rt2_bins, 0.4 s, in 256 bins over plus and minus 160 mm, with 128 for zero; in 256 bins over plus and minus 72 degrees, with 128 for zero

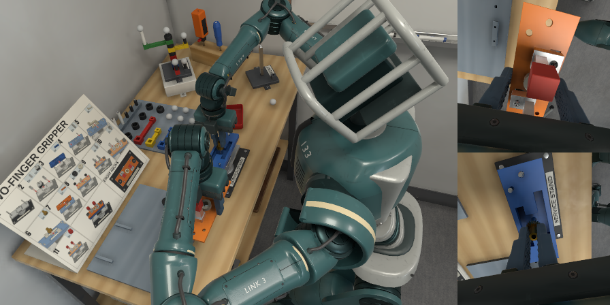R 402 -78 136, 1 0 -100, -100 0 -1, 11. L 310 202 248, 0 0 -100, -100 0 0, 57. Base. Camera 37 580 931, 30 -59 -75, -93 -35 -10

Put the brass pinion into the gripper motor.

0 128 128 122 128 128 128 238 128 128 128 128 128 128 145 128 128 128
